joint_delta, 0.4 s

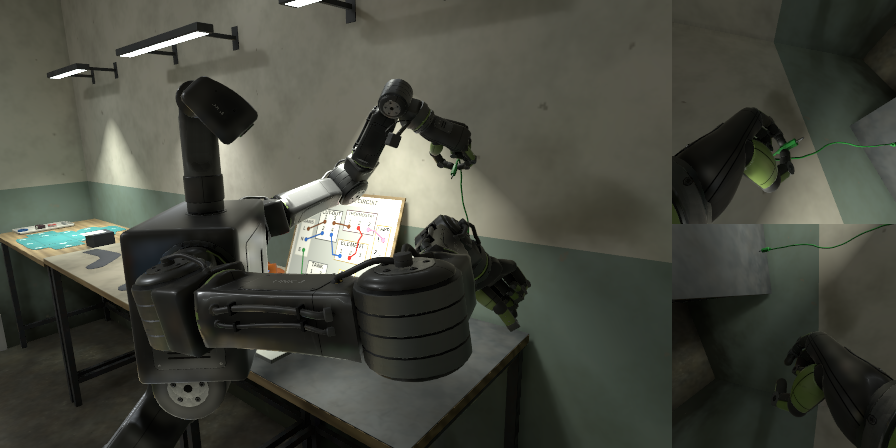R joints 101 38 -96 113 54 -54 7, 541 -60 236, 61 -22 -76, 35 94 0, 12, tips 17 28 106, 17 66 108, 6 43 74, -10 40 67, -21 39 59. L joints 102 43 -53 98 57 -106 -7, 529 284 461, 33 56 -76, -86 51 0, 0, tips 18 -35 106, 19 -56 108, 7 -45 63, -10 -43 56, -22 -41 51. Torso joints 397. Base. Camera 238 -755 564, 1 98 -21, 100 -1 -4

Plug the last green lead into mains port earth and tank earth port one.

R500500500500500500500501t500500500i500500500m500501500r500500500l500500500 L538509500539610527479500t501492496i502510494m500501501r500500500l500500500 B500500500
